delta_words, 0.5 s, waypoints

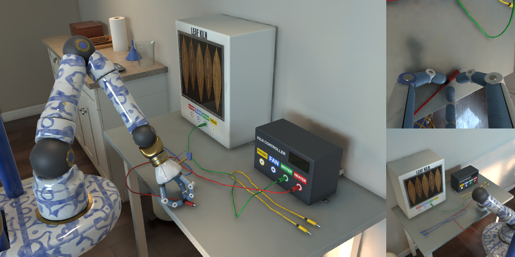R -55 747 945, 49 82 -30, -7 -30 -95, 22, tips 0 -19 132, 17 10 133, -17 9 132. Base. Camera 758, -2 46 89, 100 5 0

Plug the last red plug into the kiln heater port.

R right 1 down 3 near 1 tipaway 0 close 9t500506500i495497500m504498500 B500500500
